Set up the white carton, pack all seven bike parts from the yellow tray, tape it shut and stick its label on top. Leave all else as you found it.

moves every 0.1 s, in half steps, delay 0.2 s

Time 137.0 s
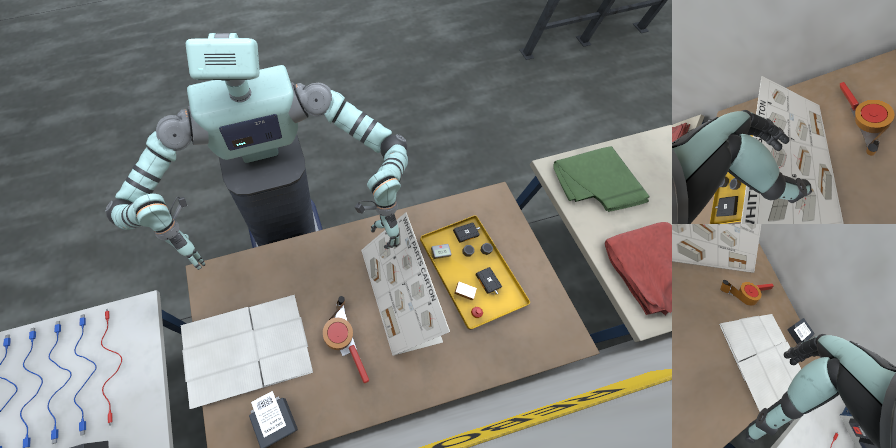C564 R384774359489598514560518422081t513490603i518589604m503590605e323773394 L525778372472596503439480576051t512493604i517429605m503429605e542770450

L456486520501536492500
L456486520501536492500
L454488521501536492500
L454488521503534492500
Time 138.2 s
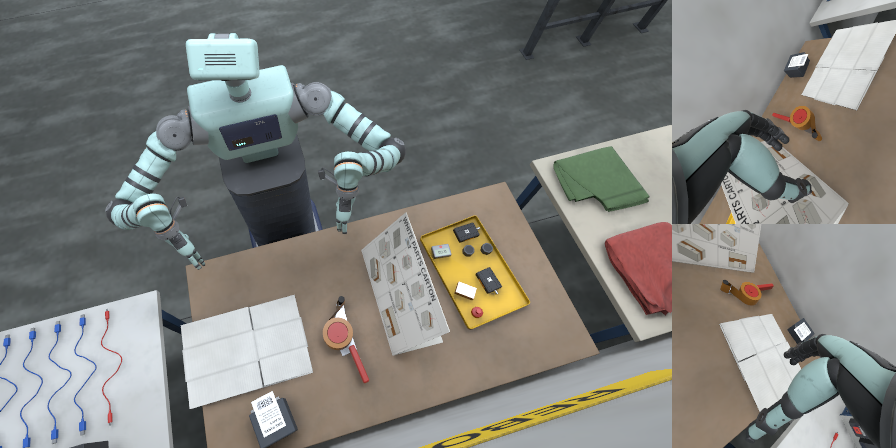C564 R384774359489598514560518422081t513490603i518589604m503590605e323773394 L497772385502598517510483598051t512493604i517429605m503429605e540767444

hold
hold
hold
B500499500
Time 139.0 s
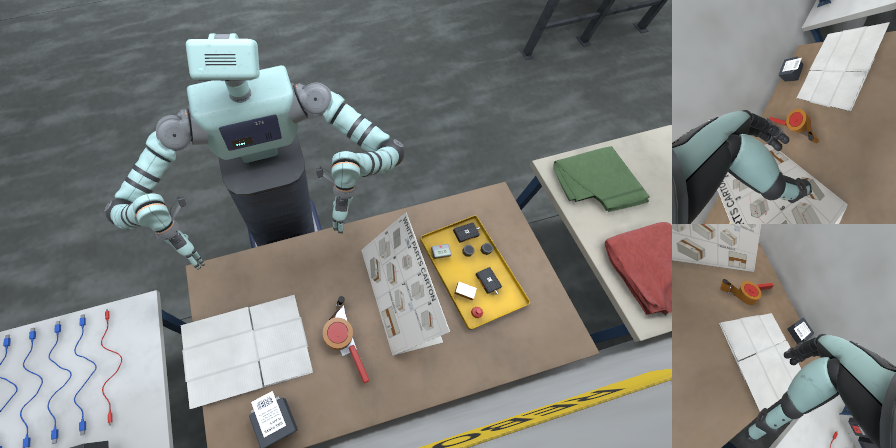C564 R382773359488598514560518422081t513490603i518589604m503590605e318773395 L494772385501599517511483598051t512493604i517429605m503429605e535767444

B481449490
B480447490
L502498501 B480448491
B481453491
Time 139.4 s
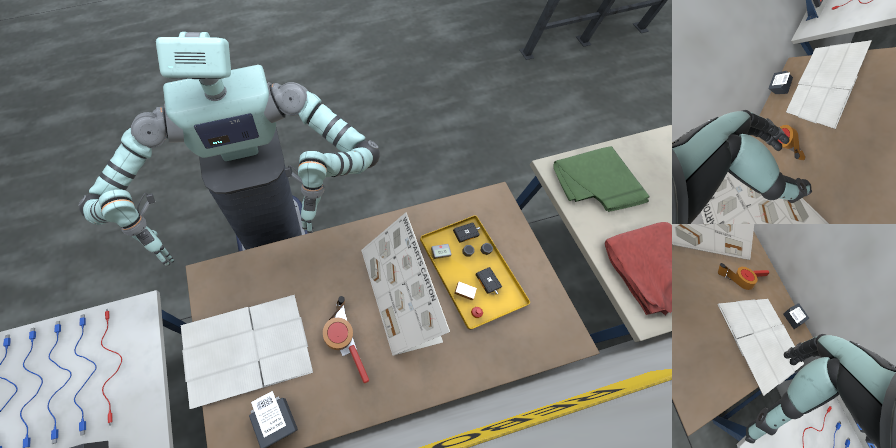C564 R352774363490599514558517420081t513490603i518589604m503590605e293773400 L465771385503599517514483598051t512493604i517429605m503429605e511767442

B485462492
B490474495
B495487498
hold
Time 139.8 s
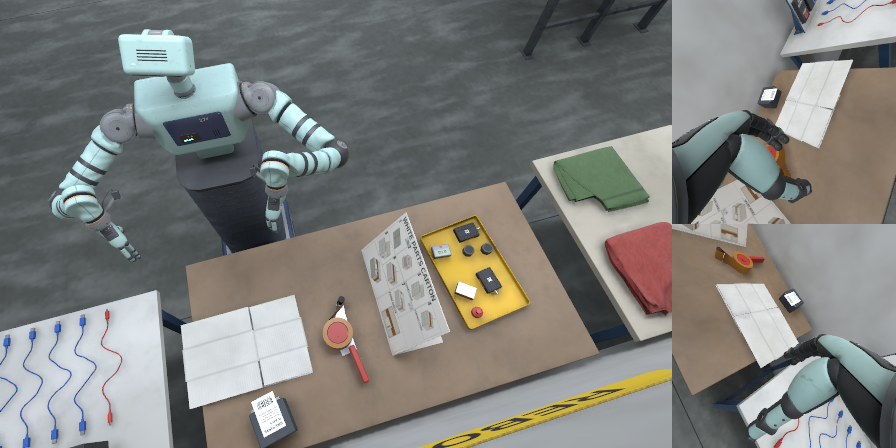C564 R331774366491599514556517419081t513490603i518589604m503590605e273773404 L444771386503599517516483597051t512493604i517429605m503429605e492768443

hold
hold
hold
hold
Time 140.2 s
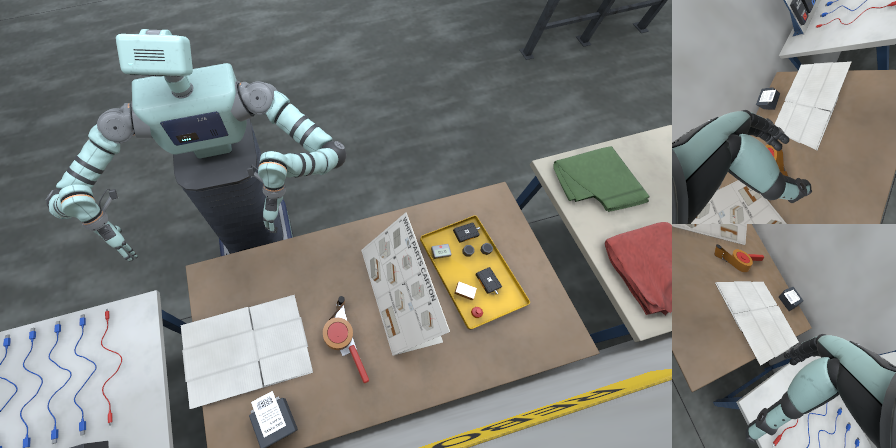C564 R333773366490598515556518419081t513490603i518589604m503590605e272773404 L446772386502598517516483597051t512493604i517429605m503429605e491768443

hold
hold
hold
hold
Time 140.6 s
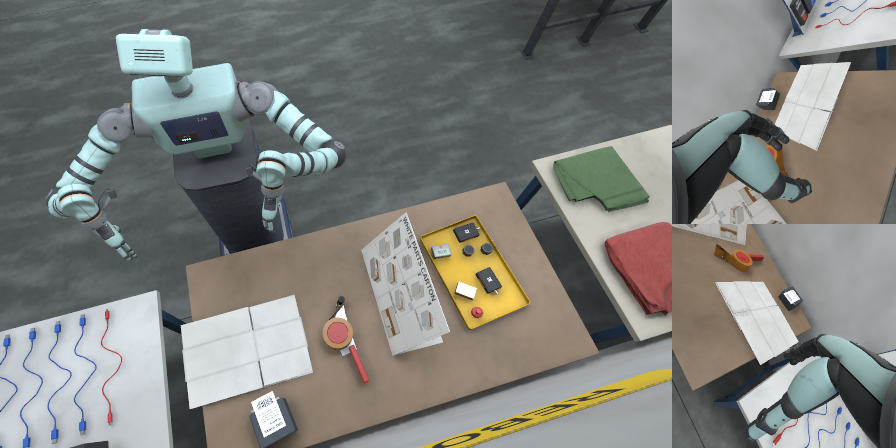C564 R331774366490598514556517419081t513490603i518589604m503590605e272773404 L444771386503599517516483597051t512493604i517429605m503429605e491767442

hold
R500504504e476474506 L499504504e517476511
R499520504e445442516 L497518503e540448524
R497534501500500500500e442436519 L499534502500500500500e542448526
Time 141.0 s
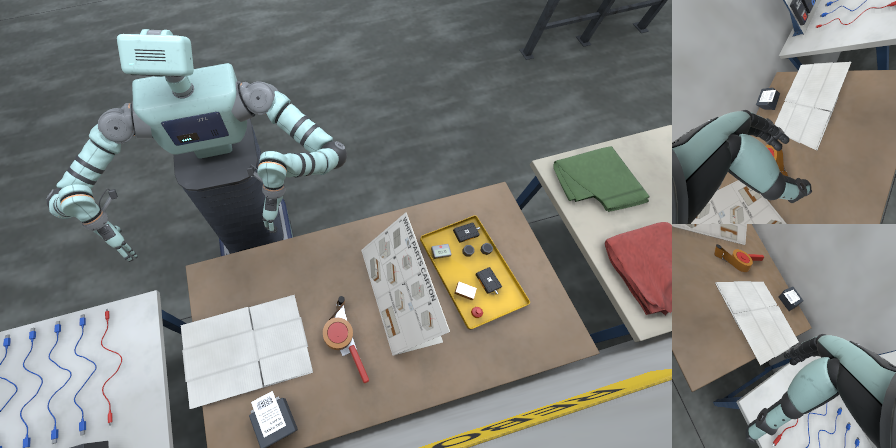C564 R332774366490598515556518419081t513490603i518589604m503590605e270770405 L445772386503598517516483597051t512493604i517429605m503429605e493765444

R498544499e455450517 L502546501e532466523
R500548500e468468516 L503548499e522482517
R500542500501500498500e481486510 L502542501e514496509
R499532502e489494507 L501532503e511502506
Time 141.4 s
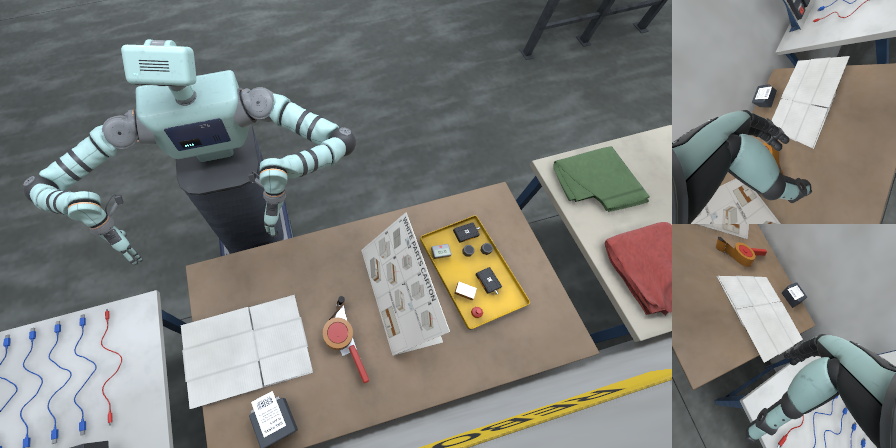C564 R332785366489598515556518419081t513490603i518589604m503590605e260760409 L445783386503598517516482597051t512493604i517429605m503429605e500757449

R499526504e492498504 L500526504e508504503
R499522504e495500502 L500524504e508504503
R499514504e497498503 L500514504e506498502
R500502504498500499500e499492504 L499500504e502492501
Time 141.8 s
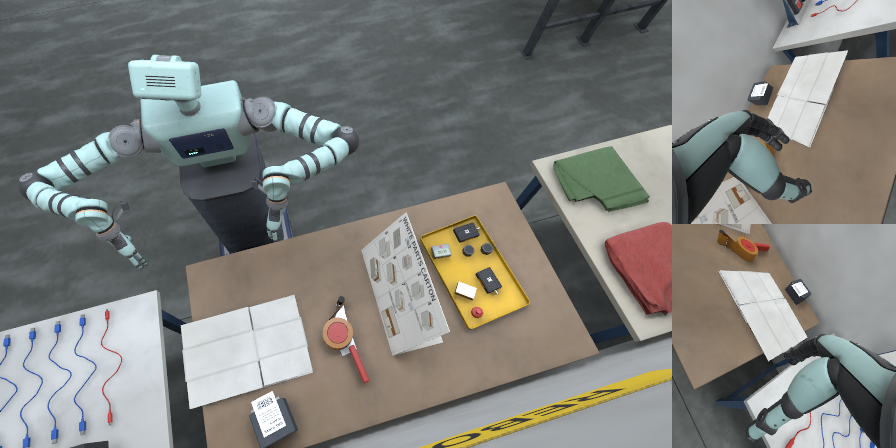C564 R332792366490598515556518419081t513490603i518589604m503590605e258759410 L445789386503598517516483597051t512493604i517429605m503429605e502758450

R500496504 Le500494500
hold
hold
hold
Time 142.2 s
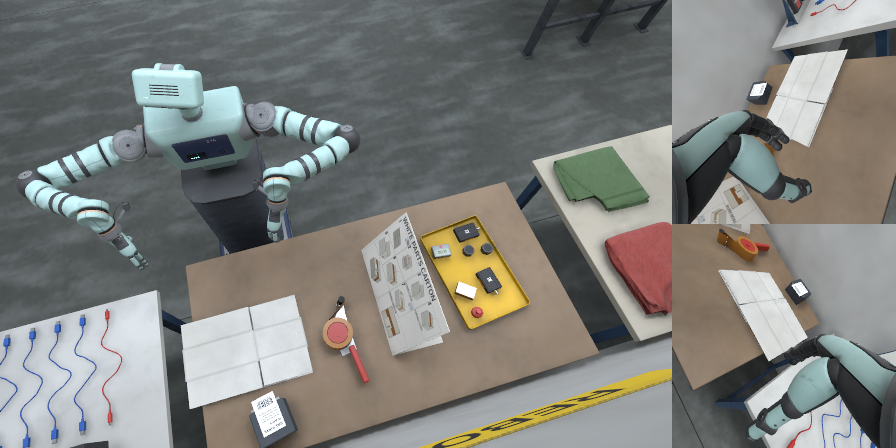C564 R332792366490599514556517419081t513490603i518589604m503590605e257757411 L445790386503599517516483597051t512493604i517429605m503429605e502756450

Lt502499501i500498500
Lt514491501i502486498m500493501
Lt537472494i506467490m501472499
Lt544452480i509459482m501455490
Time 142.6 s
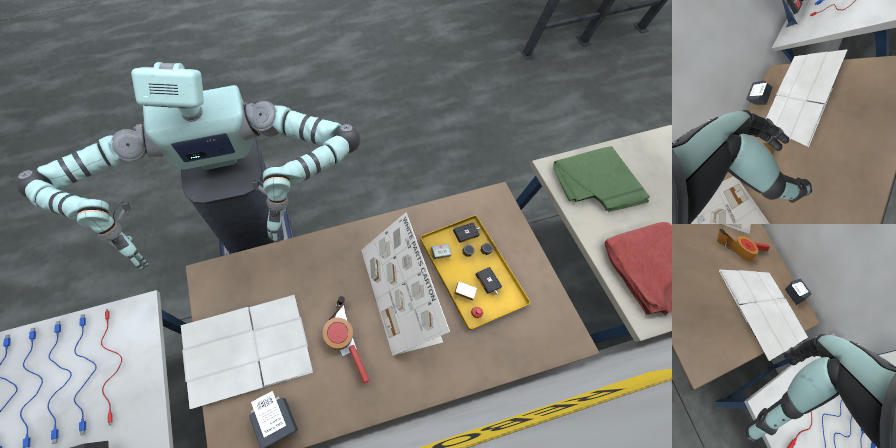C564 R332793366490598514556517419081t513490603i518589604m503590605e257758411 L445791386503598517516483597052t516491605i518426605m503428606e502756450

Lt529443468i509464477m501451479
Lt510456472i506478481m501467480
Lt499476484m501483484
Lt499493495
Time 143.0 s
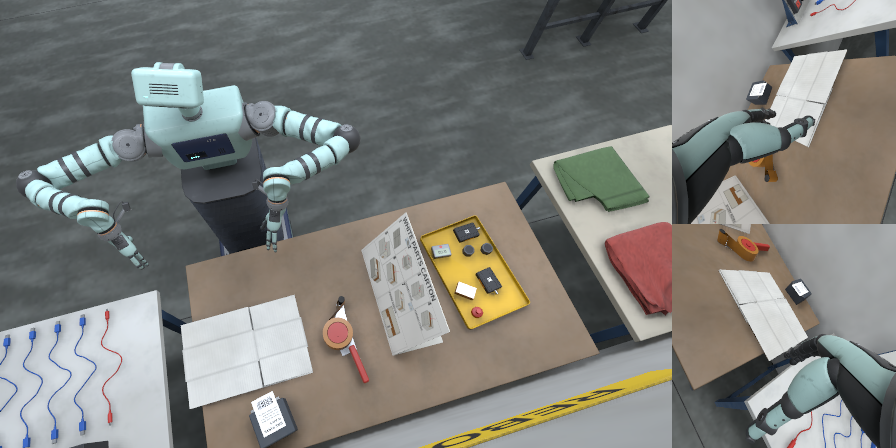C564 R332793366490598514556517419081t513490603i518589604m503590605e257758411 L445791386503598517516483597045t561435579i528381583m504374589e502756450

Lt498498499
Rt502501500i500501499 Lt499499499
Rt518508502i502510496m500506499
Rt540537497i506522487m500520495
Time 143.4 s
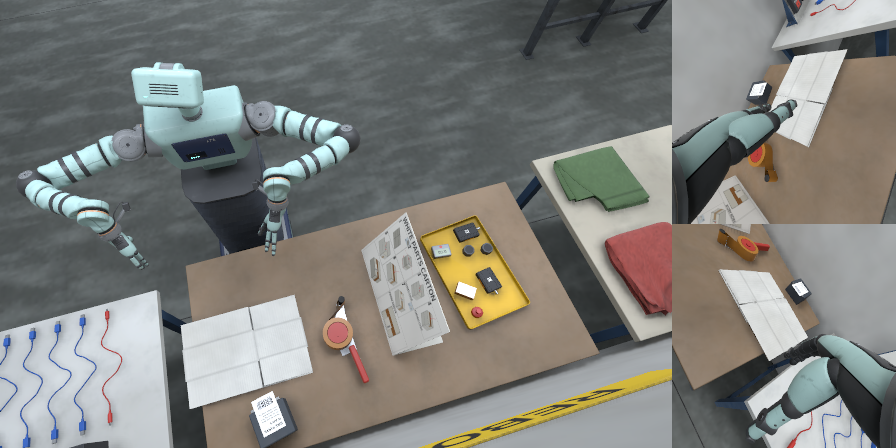C564 R332793366490598514556517419081t513490603i518589604m503590605e257758411 L445791386503598517516483597040t558427573i528379580m505371585e502756450

Rt545564481i509528479m501533486
Rt528572469i509524479m501532481
Rt507553472i506514485m501520484
Rm501511488
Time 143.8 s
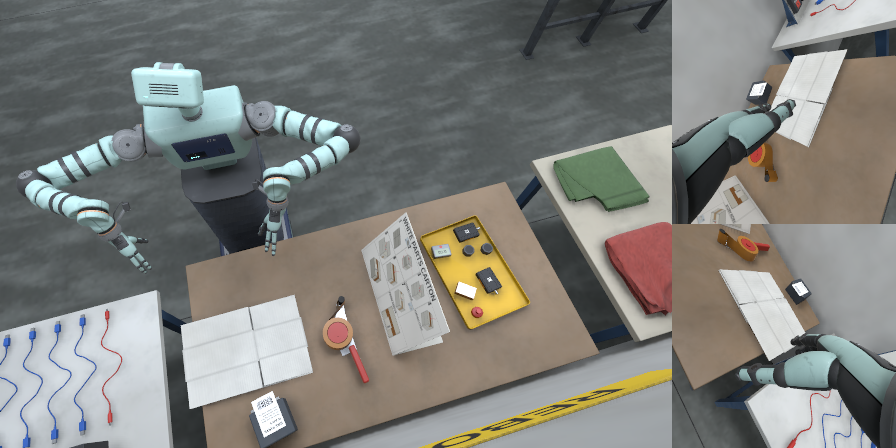C564 R332793366490598514556517419062t563545590i526617586m504621593e257758411 L445791386503598517516483597040t558427573i528378580m505371585e502756450

hold
Rt496504499m500503497
R507500488499500497500t498502499 L498514506499504502500
R528506453495498490500t499501499 L494556517500512506500
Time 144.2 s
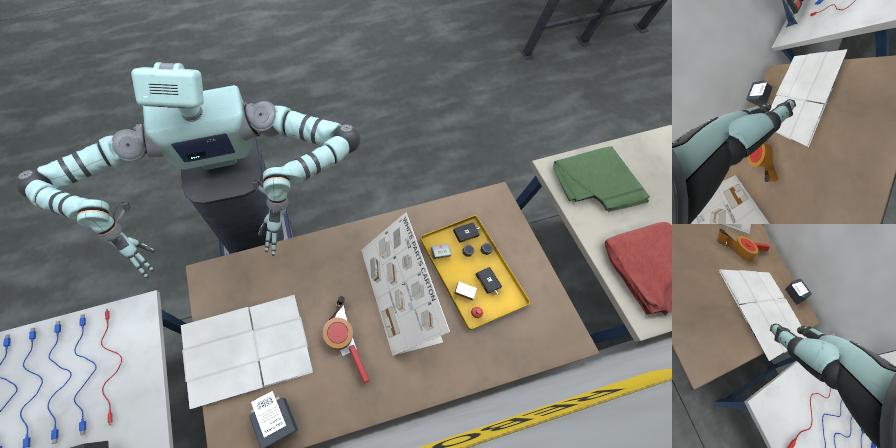C564 R332793366490598514556517419043t558572574i529622578m505632582e257758411 L445791386503598517516483597040t558427573i528378580m505371585e502756450

R545514425494498483500 L493588525498520510500
R552520417494498481500 L493600530495520513500
R552526417493498485500 L496600539495518513500
R553532421490498486500 L499594549493514512500
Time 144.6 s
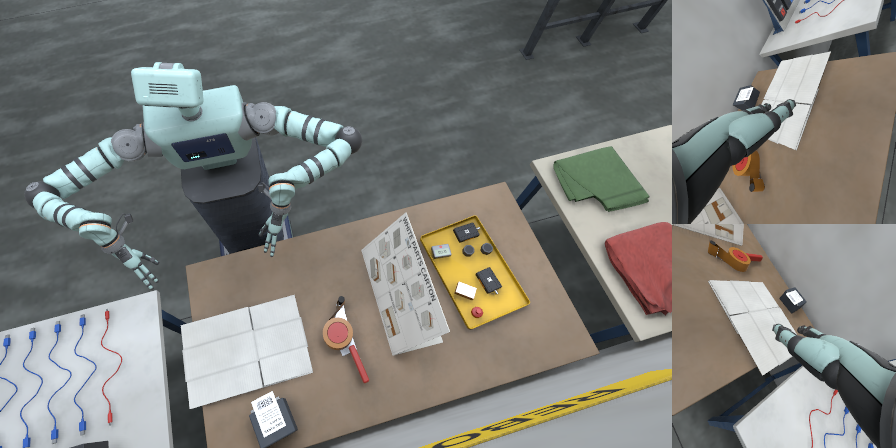C564 R340796352501599512558509419042t557573573i529623578m505632582e264767402 L443808390498599515529486595040t558427573i528378580m505371585e505766456

R553538426490498488500 L505590555489510513500
R555544431491498490500 L512584564486506510500
R558550436490498492500 L522576572485502505500
R558556441491496497500 L531568578485498499500
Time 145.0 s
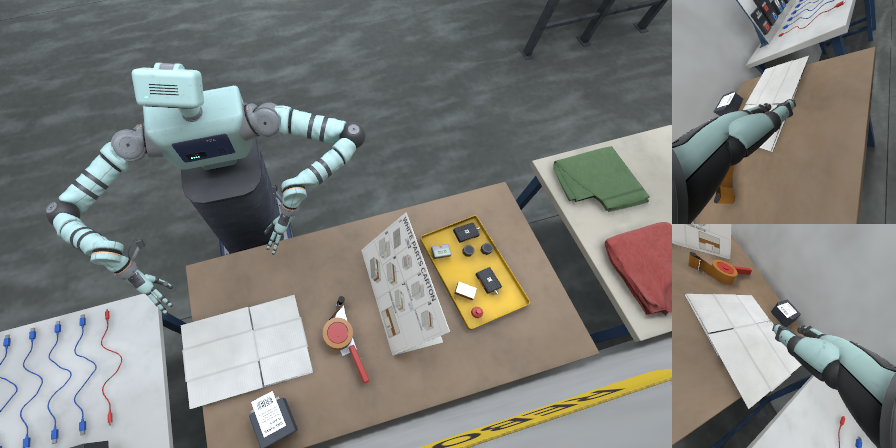C564 R351803336509599507560501420042t557573573i529623578m505632582e273776394 L443827400491599509537495593040t558427573i528378580m505371585e508774468

R561562446490496498500 L540560583488494493500
R562566453490496498500 L545548585487492489500
R563570462490496503500 L539534574490494488500
R564572471489494507500 L519516541
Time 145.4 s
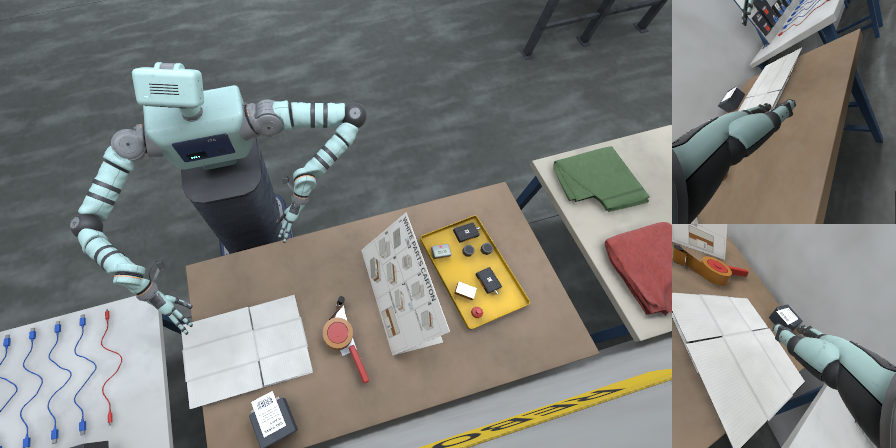C564 R367819322511599502563494422042t557573573i529623578m505632582e292788387 L452842419494600496534505594040t558427573i528378580m505371585e509769492

R568574478489492507500 L504504512
R568578485488492508500
R567578493488490510500 L499498502501500498500
R567576504489488513500
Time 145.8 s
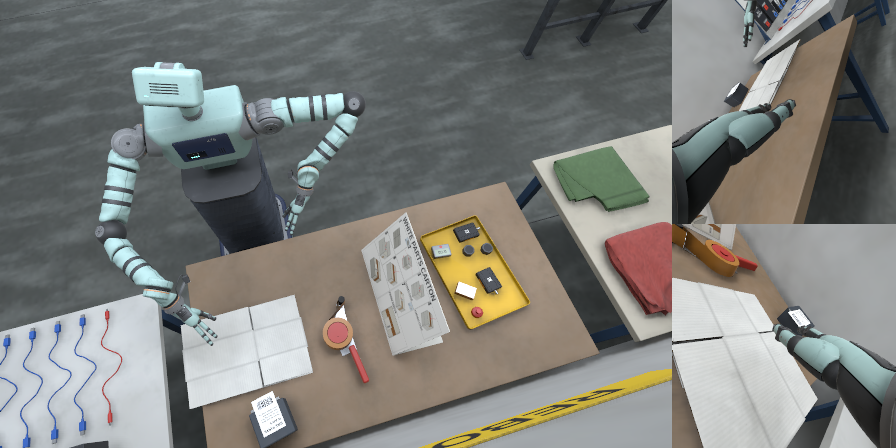C564 R381836316506600496567493427042t557573573i529623578m505632582e309795385 L455845424497600495534506594040t558427573i528378580m505371585e508766495

R559580509489488513500
R536590507493492508500
R514580503
R501542503
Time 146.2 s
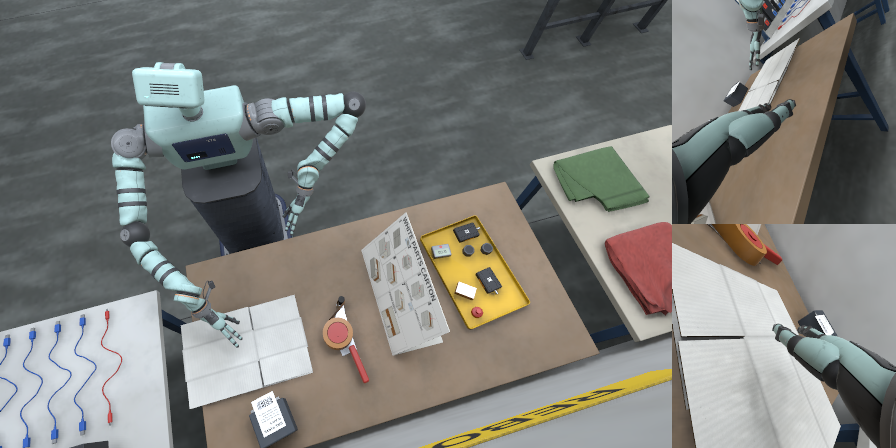C564 R394855317498599490574495433042t557573573i529623578m505632582e325801387 L455845424498600495534506594040t558427573i528378580m505371585e508766495

R499510502498500499500 L497496501
hold
hold
hold
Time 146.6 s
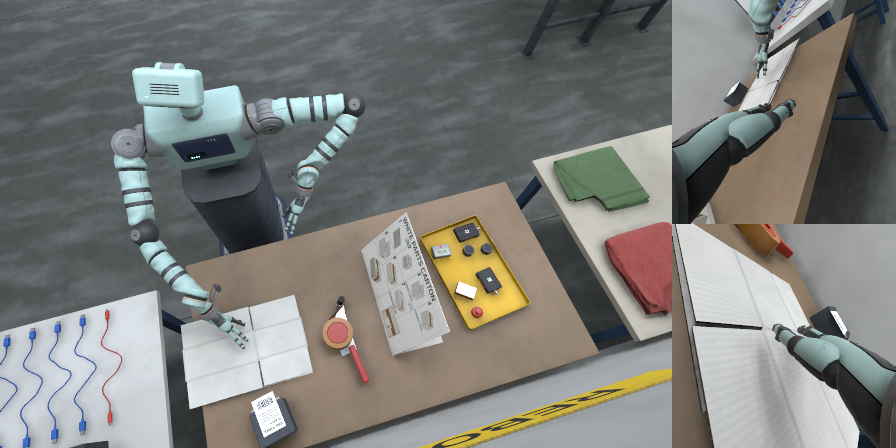C564 R394861317498599489574494433042t557573573i529623578m505632582e328803388 L455845424498600495534505594040t558427573i528378580m505371585e508766495

hold
R495496502
hold
R496496500
hold
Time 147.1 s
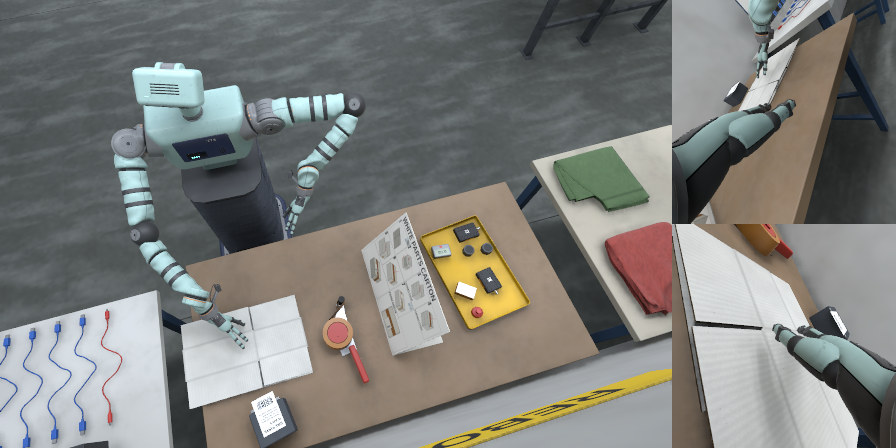C564 R394861317498599489574494433042t557573573i529623578m505632582e328803388 L455845424498600495534505594040t558427573i528378580m505371585e508766495

hold
R497518501
R496538500
R496536500
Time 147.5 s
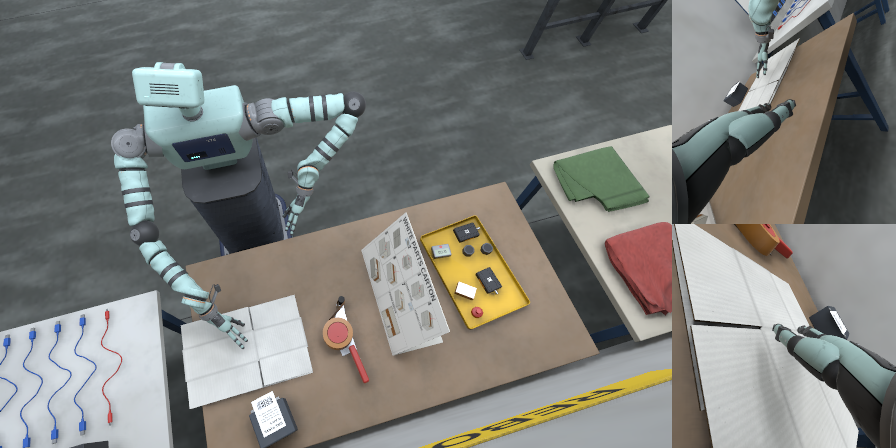C564 R394861316498599489574494433042t557573573i529623578m505632582e328803388 L455845424498600495534505594040t558427573i528378580m505371585e508766495

R496526500
R496512500
hold
hold
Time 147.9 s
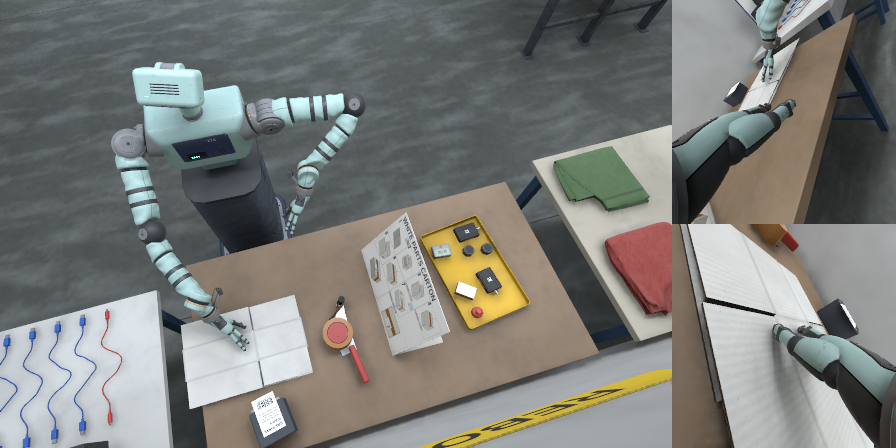C564 R393869316498599489574494433041t558574572i529623578m505632582e333804390 L455845424498600495534505594040t558427573i528378580m505371585e508766495

hold
R499502504
R499506504
Rt499500502
hold
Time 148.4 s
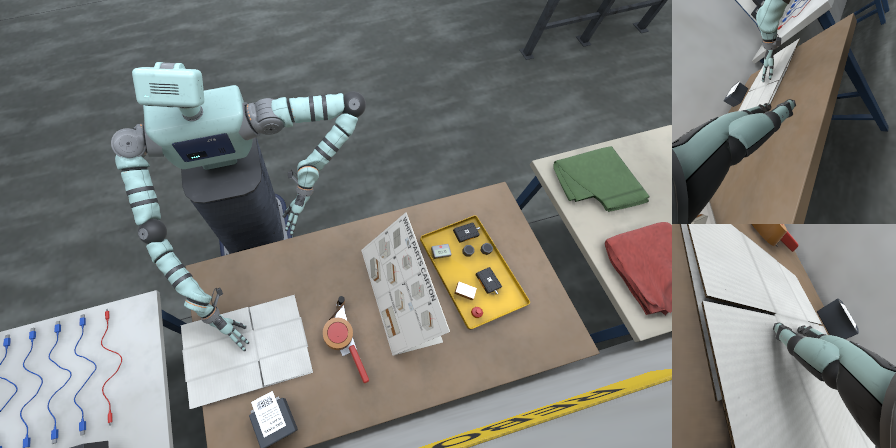C564 R393870316499599489574493433040t558575571i529623578m504632582e334804391 L455845424498600495534506594040t558427573i528378580m505371585e508766495

Rt500498503
Rt499498503
Rt502495504
R501502515499502504500
R506504530499504504500t500497503
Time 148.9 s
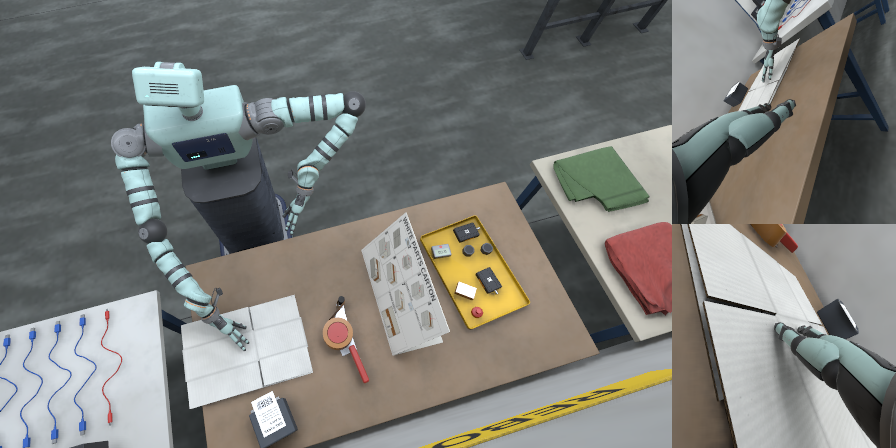C564 R393870316499599489574493433039t557576571i529623578m504632582e334804391 L455845424498600495534506594040t558427573i528378580m505371585e508766495

R510504542501506503500t500497503
R511504551501508503500
R513502562500510504500t504494504
R518502573500512504500
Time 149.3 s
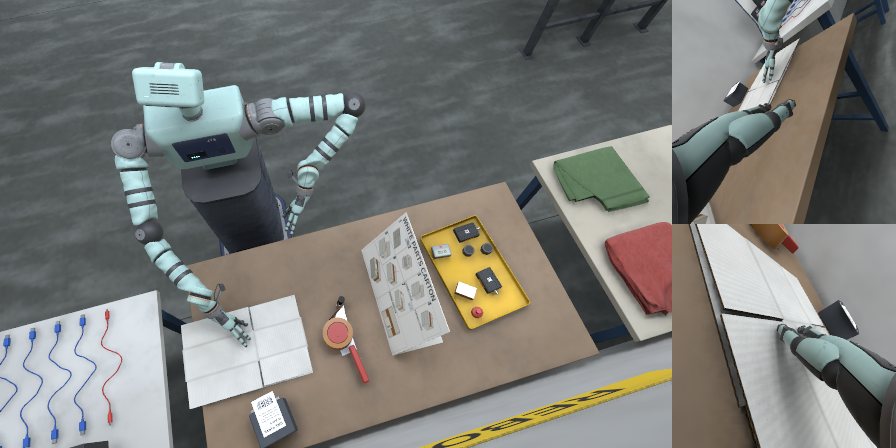C564 R395870322499599489571493430037t552578571i529623578m504632581e326809392 L455845424498600495534505594040t558427573i528378580m505371585e508766495

R520502573499512502500t507492504m501499501
R519502571499510502500t507494502e492530523
R520502572501512503500t507494502e498528523
R519502571501512503500
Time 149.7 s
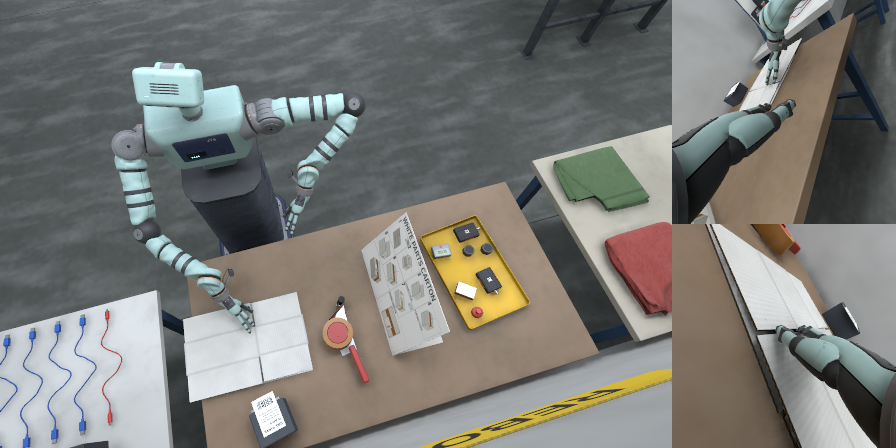C564 R399870337497599489564493424040t555575573i529623578m505632582e322816397 L455845424498600495534505594040t558427573i528378580m505371585e508766495

R514500559501510503500t506494502
R510500542501506503500
R505502525
hold
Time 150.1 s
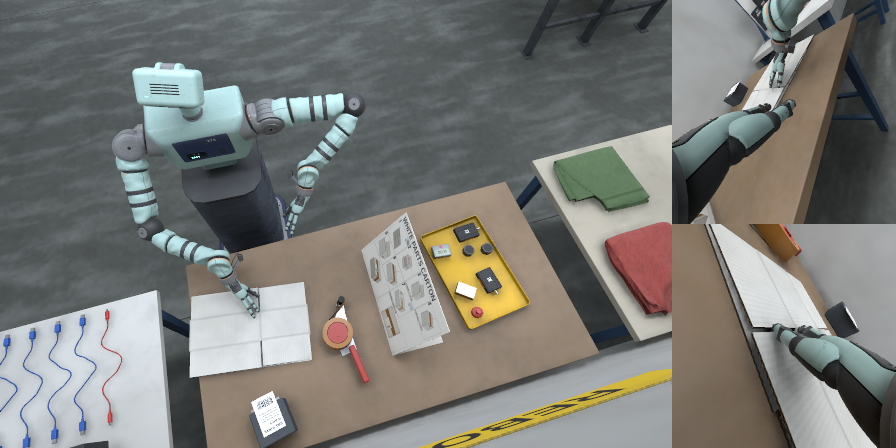C564 R403870350496599489558493419042t559573573i529623578m505632582e322822403 L455845424498600495534505594040t558427573i528378580m505371585e508766495

hold
Rt502497502
R499502504
R502504511501502503500m499499502
R506508524t503496502
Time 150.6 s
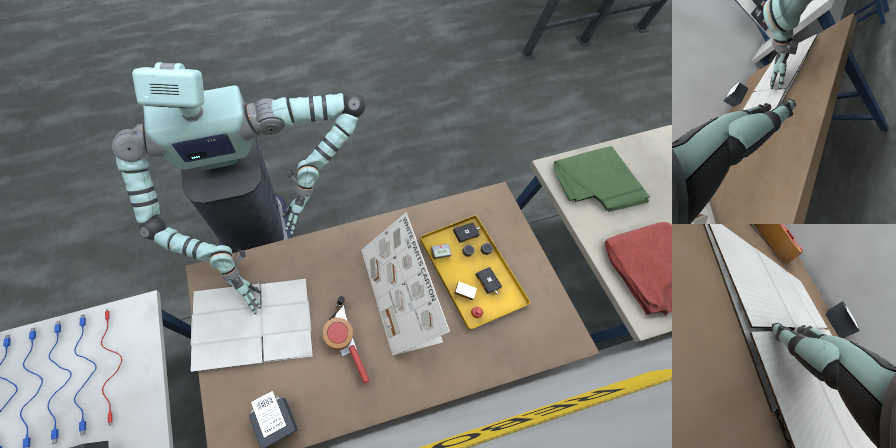C564 R404870352496599489558493418042t559573573i529623578m505632581e323823403 L455845424498600495534505594040t558427573i528378580m505371585e508766495

R511508538499504502500
R515506551499504502500t503495503
R518506556500504504500
R519504558502506505500m501498503
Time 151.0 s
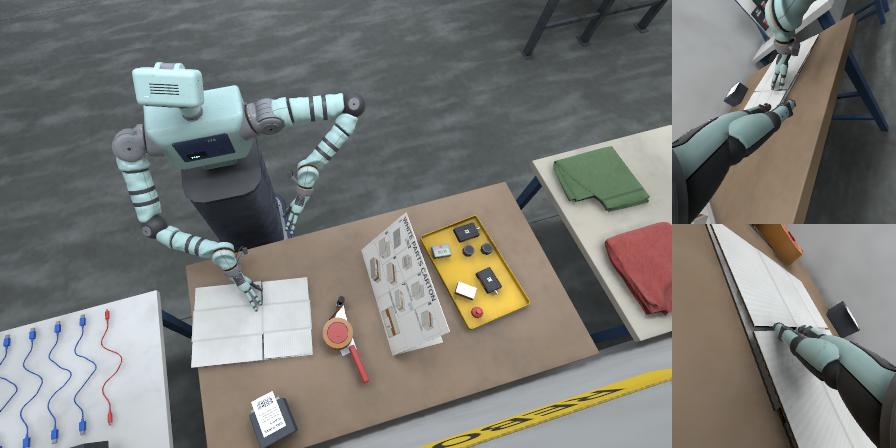C564 R406871358497599489555492417041t558575572i529623577m504633581e324826407 L455845424498600495534505594040t558427573i528378580m505371585e508766495

R522504561503506503500t503494503i500499501m501497503
R522506561501506503500e525516531
R518506554500504504500m501497503
R512504543502504505500t502495503i500499501m502497504
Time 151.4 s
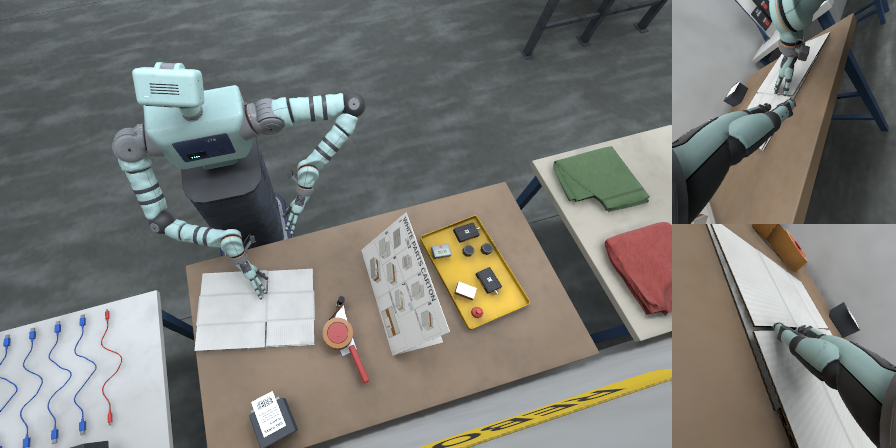C564 R411870370496599489551493414041t558574572i529623578m504633581e328831414 L455845424498600495534505594040t558427573i528378580m505371585e508766495

R505504525t502495504
Rt503494504
Ri501499502
Rt503495504m502497504
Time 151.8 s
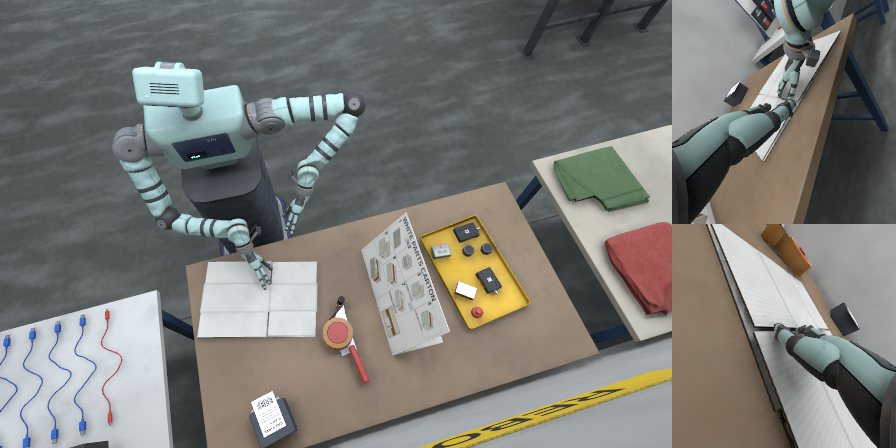C564 R413870377496599489548493413042t557574572i528623578m504632581e331832418 L455845424498600495534506594040t558427573i528378580m505371585e508767495

R499502504t503495504 L495502496
R499482504m503497505 L483522470
R498462499501496503500 L468544441500502500500
R498462482501486503500t500500501i500500499m500500501 L457552431500506500500
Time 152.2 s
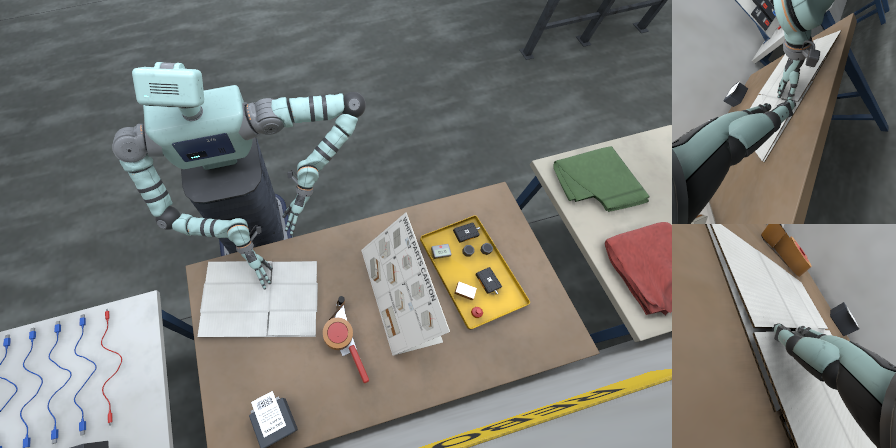C564 R413870377495599490548493413043t558572573i529622579m505632582e331832418 L454846423498600495534505594040t558427573i528378580m505371585e508773494

R497476469501474503500t499504498i500501499m499502497 L455554436
R497486463500468500500t498504497m498503496e475468446 L456560475500502500500
R496488460500468500500 L460560515500502500500
R496488460500468500500t499502499 L477536521
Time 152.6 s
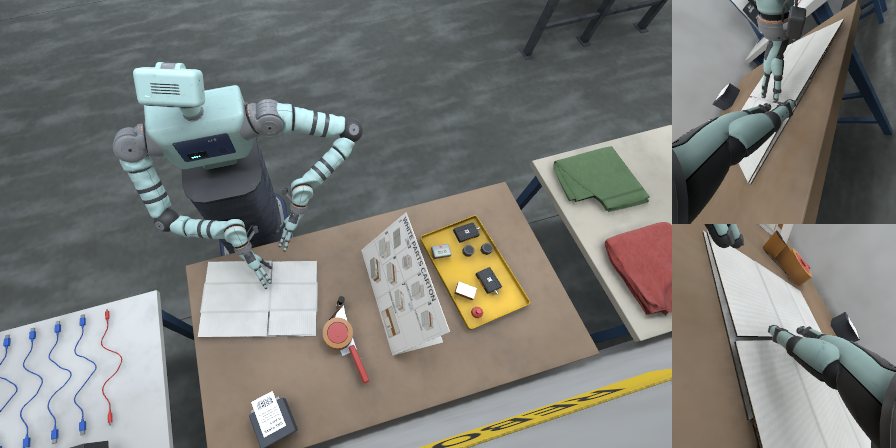C564 R414864373495599489560494420043t559571575i529623578m506630584e328828410 L446859409498600495536505593040t558427573i528378580m505371585e504797484

R498490459501468498500 L494508511498500499500
R499490457501468498500
R497490456500468500500
R497490456500468500500 L497498501
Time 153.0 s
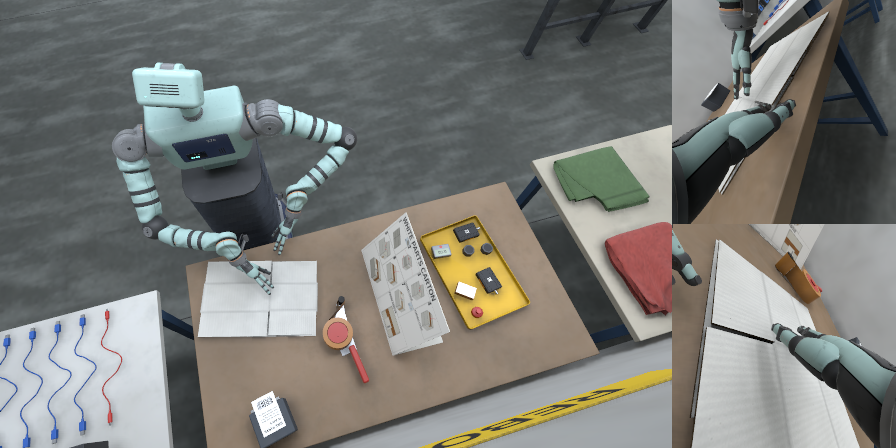C564 R414862363498599489578494438042t558573573i529623578m505632582e324820400 L442866412498600495537505593040t558427573i528378580m505371585e502802486

R498490461501470498500
R498492478501482498500
R498494495
hold
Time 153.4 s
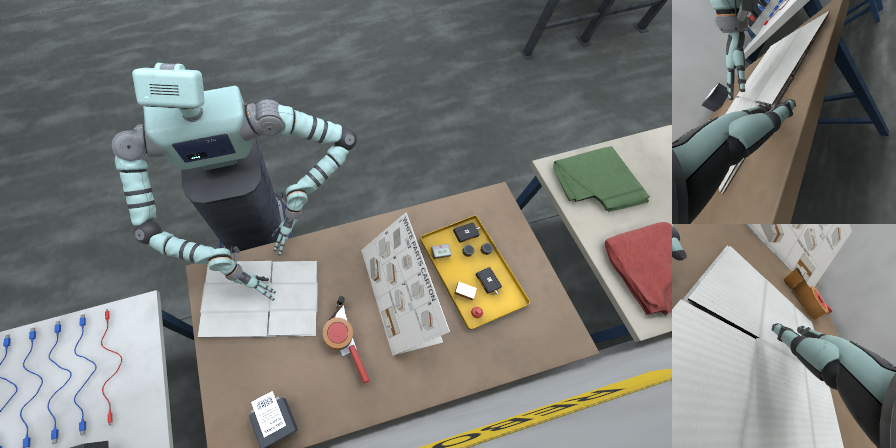C564 R414861354501599489590495457041t558574573i529623578m505632582e324813394 L442866412498600495537505593040t558427573i528378580m505371585e502802486

hold
R497498501
hold
R497498501
R497498501 L498498499
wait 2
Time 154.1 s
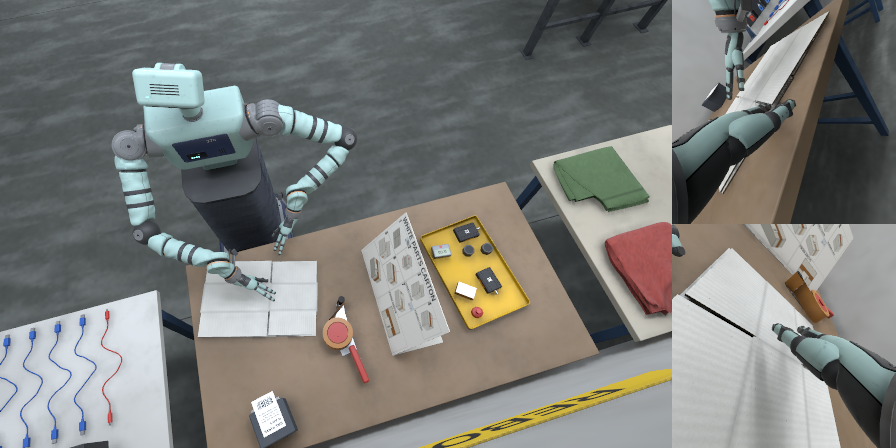C564 R414861353501599489590494458041t558574573i529623578m505632582e324813394 L442866412498600495537505593040t558427573i528378580m505371585e502802486

hold
R497524501498498499500 L495508502
R498548499 L492520504500498500500
R498544499500498500500 L493522502
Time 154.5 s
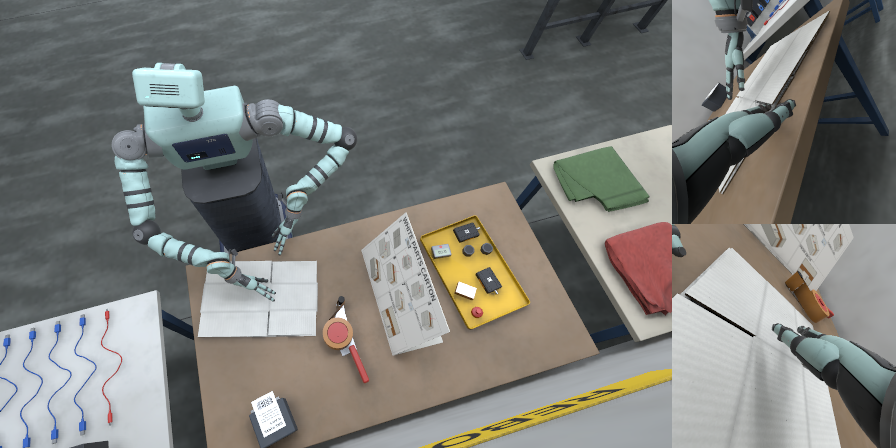C564 R414863353501599489591494458041t558574573i529623578m505632582e324813395 L442867412498600495537505593040t558427573i528378580m505371585e501803486

R497530501500498500500 L495516502500498500500
R497514501 L495508502
R497508503t501497502
hold
